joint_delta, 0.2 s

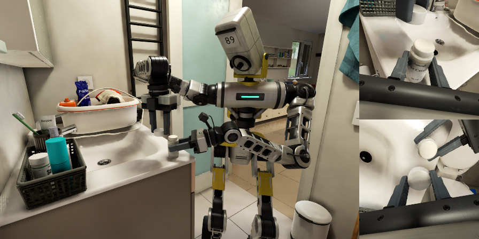R joints -39 118 51 105 -67 91 -128, 403 -324 111, 1 0 -100, 27 96 0, 41. L joints 41 -9 -59 91 -131 44 -14, 372 -288 42, 14 -96 -26, -99 -14 0, 37. Torso joints 313. Camera 955 -129 297, -94 -22 -25, -22 98 -2

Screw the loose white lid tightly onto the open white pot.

R500499503507504501470490 L500500500500500500500491
